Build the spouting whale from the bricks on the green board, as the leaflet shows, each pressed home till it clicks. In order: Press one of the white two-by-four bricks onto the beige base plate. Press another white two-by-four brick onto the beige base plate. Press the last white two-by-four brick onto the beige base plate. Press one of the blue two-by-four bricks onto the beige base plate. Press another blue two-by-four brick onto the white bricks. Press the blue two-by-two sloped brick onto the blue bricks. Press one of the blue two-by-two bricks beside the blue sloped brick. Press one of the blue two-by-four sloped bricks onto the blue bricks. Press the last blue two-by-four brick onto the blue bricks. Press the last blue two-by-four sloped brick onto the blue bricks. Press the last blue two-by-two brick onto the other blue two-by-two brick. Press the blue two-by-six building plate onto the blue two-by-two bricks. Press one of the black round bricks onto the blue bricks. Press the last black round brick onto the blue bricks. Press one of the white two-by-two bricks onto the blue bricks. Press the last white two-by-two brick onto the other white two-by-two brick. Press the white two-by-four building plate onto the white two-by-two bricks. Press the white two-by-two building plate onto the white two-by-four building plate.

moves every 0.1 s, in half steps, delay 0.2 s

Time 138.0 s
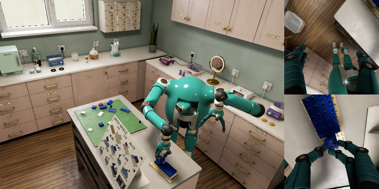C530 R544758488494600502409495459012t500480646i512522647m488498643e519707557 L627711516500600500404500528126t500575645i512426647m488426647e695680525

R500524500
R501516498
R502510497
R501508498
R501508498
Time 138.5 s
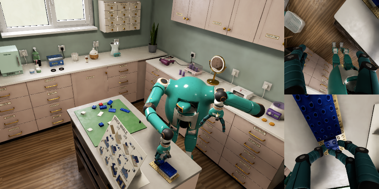C530 R544763488493600505409495459012t500480646i512522647m488498643e523708555 L627711515500600501404500528126t500575645i512426647m488426647e695680525

R500510500
R499514502
R499520502502500501500t500512496i500482493m500498499
R499524502t500514495i500480493m500497499e503504499
R499526502t500517494i500478492m500495498
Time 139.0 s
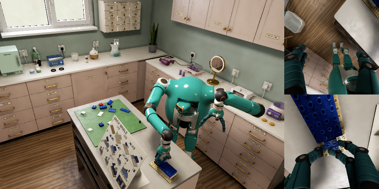C530 R544765487492600504409495459012t500480646i512522647m488498643e524709555 L627711516500600500404500528126t500575645i512426647m488426647e695680525

R500526504t500519492i500477491m500494497
Rt500524489i500479493m500493497
Rt500524488i500478492m500492496
Rm500493497
hold
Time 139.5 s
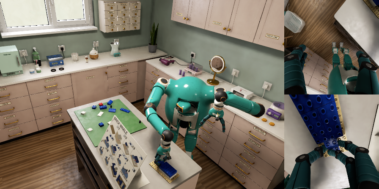C530 R544766487492600505409495459011t500481645i512522646m488496641e524709555 L627711516500600501404500528126t500575645i512426647m488426647e695680525

hold
R498514499t500517493i500482495m500496499
R498508499t500506498i500494499m500498500
R498506499498502499500t500499500i500501500m500501500
R498504499t500498500i500502500m500503500
R498500499t500497500i500503500m500505501
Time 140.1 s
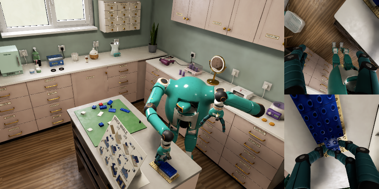C530 R544766488492600505409495459010t500482645i512523647m488495640e524709555 L627711516500600501404500528126t500575645i512426647m488426647e695680525

R500494500t500496500i500504500m500506501
R500492500t500487500i500511500m500527505
R500492500t500483501i500515500m500533506
R500478500t500488501i500510500m500530505
R495460504i500503499m500520502
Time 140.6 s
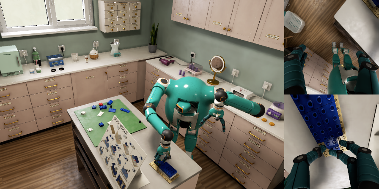C530 R544765487492600504409495460019t500477645i512527647m488499641e523708555 L627711515500600500404500528126t500575645i512426647m488426647e695680525

R474458531500502500500t500498500i500498500
R445470561501506498500i500498500m500506500
R422486583501510498500
R413496594501510498500e387508576
R412504597500510500500e394504588
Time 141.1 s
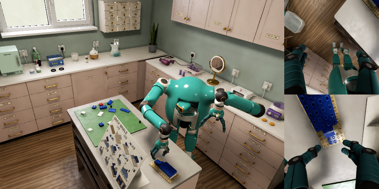C530 R538756494493600504408495462055t500463646i512536647m488534646e513706560 L627711515500600501404500528126t500575645i512426647m488426647e696680525

R411504599500510500500e404500595
R413502598501510498500
R413504598501512498500
R412502597501512498500
R413502596501510498500
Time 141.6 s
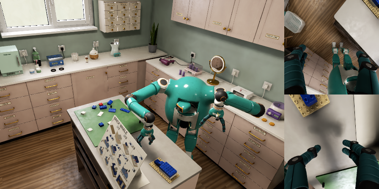C530 R517756517493600503405494469056t500463646i512536647m488536646e485707584 L627711515500600500404500528126t500575645i512426647m488426647e696680525

R412502597501510498500
R412500597500510500500
R413500596500510500500
R413502596501510498500
R413502596501510498500
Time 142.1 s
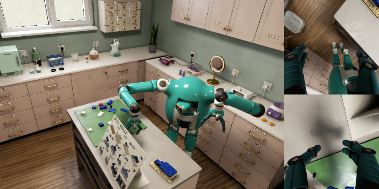C530 R494756543495600503402495479056t500463646i512536647m488536646e471700615 L627711515500600501404500528126t500575645i512426647m488426647e696680525

R413500596500510500500
R415500595500510500500
R414500594500510500500
R413500596500512500500
R413500596497512501500e537434541
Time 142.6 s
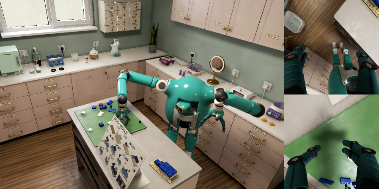C530 R468756572495600503401496489056t500463646i512536647m488536646e473679643 L627711515500600501404500528126t500575645i512426647m488426647e696680525

R413500596497510501500
R412500597498510499500
R412500597500510500500
R413502596500510500500
R413502594499510502500
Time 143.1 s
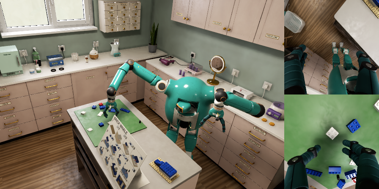C530 R447756596496600502400496498056t500463646i512536647m488536646e482663653 L627711515500600501404500528126t500575645i512426647m488426647e695680525

R411500595499510502500
R413500596500510500500
R413502596500510500500
R414504592499510502500
R419504588499510502500
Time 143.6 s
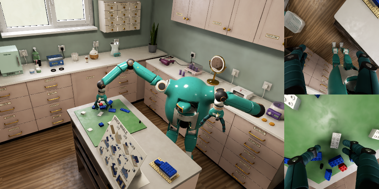C530 R423756622496600501400496508056t500463646i512536647m488536646e482664655 L627711515500600500404500528126t500575645i512426647m488426647e695680525

R436506570
R453510552501504503500
R472516530
R488518514502502501500
R495514504
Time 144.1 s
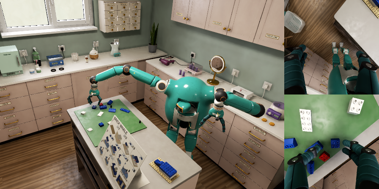C530 R402758645496600500401496516056t500463646i512536647m488536646e475676651 L627711515500600500404500528126t500575645i512426647m488426647e695680525

hold
hold
hold
hold
R496526503t500509500i500492500m500492500
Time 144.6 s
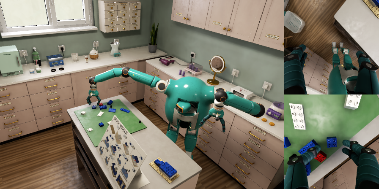C530 R400761647496600501402496517056t500463646i512536647m488536646e474680650 L627711515500600500404500528126t500575645i512426647m488426647e695680525

R494550503t500512500i500488500m500488500
R495548504t500512500i500488500
R498528503t500513500i500488500m500488500
Rt500503499i500499499m500499500
R501502498t500508498i500494499m500495499
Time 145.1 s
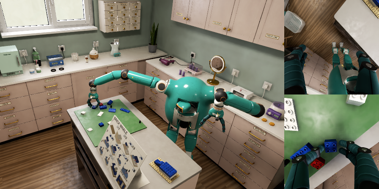C530 R399769648496600501402496517034t500474646i512525647m488525646e472685648 L627711515500600501404500528126t500575645i512426647m488426647e695680525

Rt500515494i500488496m500489496
Rt500523490i500481494m500481494
Rt500522490
Rt500523490i500481493m500481494
hold
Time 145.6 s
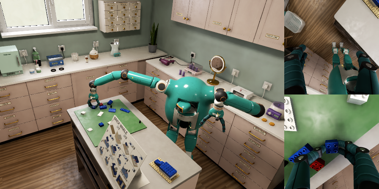C530 R399770648496600501402496517026t500479645i512522646m488522646e472685648 L627711515500600500404500528126t500575645i512426647m488426647e695680525

Rt500522491
R500496500
R500478500
R506458497
R531452478
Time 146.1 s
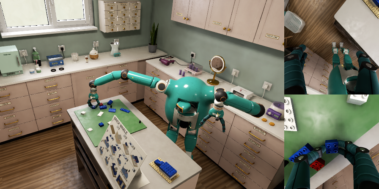C530 R399769648496600501402496517026t500479644i512522646m488522646e472685648 L627711515500600501404500528126t500575645i512426647m488426647e695680525

R559456455
R584470435500496500500
R599484425500492500500
R604496416499488497500
R600498414499486497500
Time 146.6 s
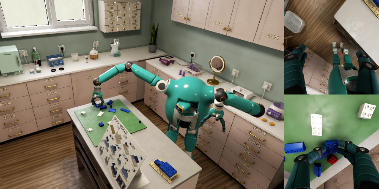C530 R413759637495600501401495515025t500479645i512522646m488522646e479668654 L627711515500600501404500528126t500575645i512426647m488426647e695680525

R599498409499484497500
R596498409499482497500
R592498405499482497500
R588498403501482498500
R588498400500482500500
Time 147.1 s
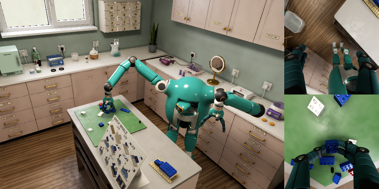C530 R440758613495600500400495501025t500479645i512522646m488522646e486657656 L627711515500600501404500528126t500575645i512426647m488426647e695680525

R586498399498484499500
R584498398499484497500
R582498397501482498500
R581498399500482500500
R584498398498484499500
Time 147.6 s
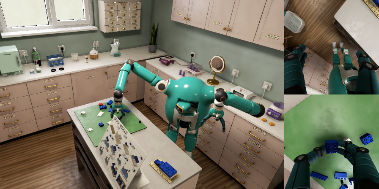C530 R463757585495600500401495484025t500479645i512522646m488522646e481662651 L627711515500600500404500528126t500575645i512426647m488426647e695680525

R583498400498484499500e458616427
R584498398500482500500e472614402
R582496397500482500500e489598388
R584496398500482500500e505580379
R586498399500482500500
